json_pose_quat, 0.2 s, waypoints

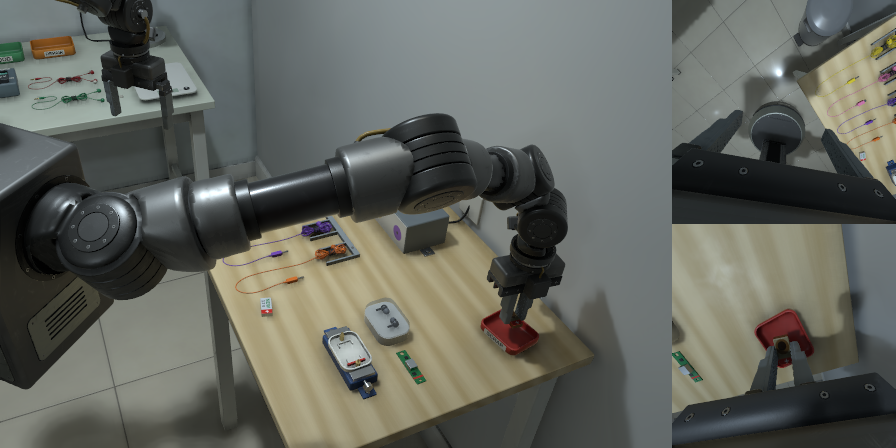R 471 -716 54, -1 0 -100, 65 -76 0, 19. L 526 51 223, 0 0 -100, 0 -100 0, 110. Camera -370 -696 836, 74 28 -61, 38 -93 4
{"right": {"position": [0.471, -0.716, 0.054], "rotation": [0.001, -0.939, -0.344, 0.003], "gripper": 0.019}, "left": {"position": [0.526, 0.051, 0.223], "rotation": [0.000, -1.000, 0.000, 0.000], "gripper": 0.110}}

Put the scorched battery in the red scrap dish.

{"right": {"position": [0.471, -0.718, 0.044], "rotation": [-0.001, -0.939, -0.344, 0.002], "gripper": 0.014}, "left": {"position": [0.525, 0.051, 0.224], "rotation": [0.000, -1.000, -0.001, 0.000]}}
